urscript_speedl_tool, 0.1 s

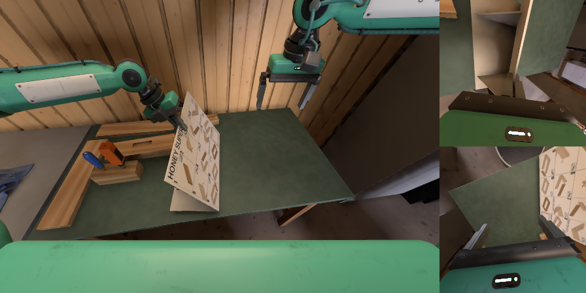R 172 246 362, 0 100 0, -100 0 0, 110. L -130 360 386, 46 89 1, 89 -46 -1, 3. Base. Head 0 50. Camera 1460, 0 77 64, 100 0 0

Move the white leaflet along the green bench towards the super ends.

speedl(in_tool([0.000, 0.000, 0.000, 0.00, 0.00, 0.00]), a=5) # right
rq_move(0) # right
speedl(in_tool([0.006, -0.065, 0.068, -0.13, 0.15, -0.31]), a=5) # left
rq_move(255) # left
set_base([0.000, 0.000, 0.00])
set_head([0.00, 0.00])
